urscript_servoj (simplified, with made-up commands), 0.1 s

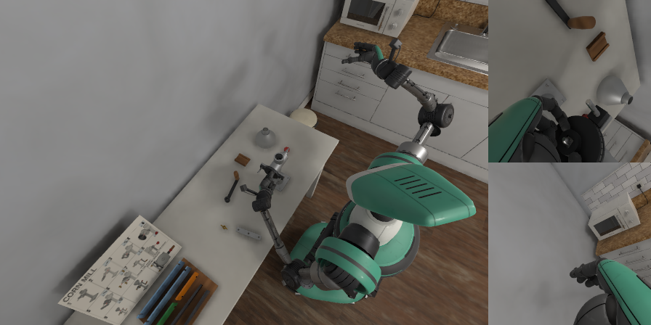R joints 39 99 20 121 60 -90 131, 405 -443 625, 96 6 -27, 6 -100 -2, 96, tips 15 -12 123, 21 106 124, 4 106 125, -13 107 122, -28 104 102. L joints 21 15 -17 115 57 -78 122, 479 -14 198, 15 -99 2, -36 -3 93, 18, tips 19 -24 107, 20 -69 109, 6 -45 63, -10 -43 56, -22 -42 51. Torso joints 300. Base. Camera 157 447 1257, 38 -35 -86, -78 -62 -9
right: servoj([0.6731, 1.7338, 0.3487, 2.1070, 1.0413, -1.5775, 2.2949])
right: rq_move(0)
right: set_thumb([0.015, -0.012, 0.123])
right: set_index([0.021, 0.106, 0.124])
right: set_middle([0.004, 0.106, 0.125])
right: set_ring([-0.013, 0.107, 0.122])
right: set_little([-0.028, 0.104, 0.102])
left: servoj([0.3643, 0.2567, -0.2904, 2.0123, 0.9876, -1.3661, 2.1379])
left: rq_move(207)
left: set_thumb([0.019, -0.024, 0.107])
left: set_index([0.020, -0.069, 0.109])
left: set_middle([0.006, -0.045, 0.063])
left: set_ring([-0.010, -0.043, 0.056])
left: set_little([-0.022, -0.042, 0.051])
set_torso([0.300])
set_base([0.000, 0.000, 0.0000])

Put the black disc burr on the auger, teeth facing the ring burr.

right: servoj([0.6744, 1.7319, 0.3484, 2.1072, 1.0405, -1.5785, 2.2937])
left: servoj([0.3657, 0.2565, -0.2923, 2.0127, 0.9855, -1.3673, 2.1403])
left: rq_move(188)
left: set_thumb([0.018, -0.018, 0.108])
left: set_index([0.019, -0.075, 0.109])
left: set_middle([0.006, -0.044, 0.066])
left: set_ring([-0.010, -0.043, 0.057])
left: set_little([-0.022, -0.042, 0.052])
set_base([0.000, 0.000, -0.0001])
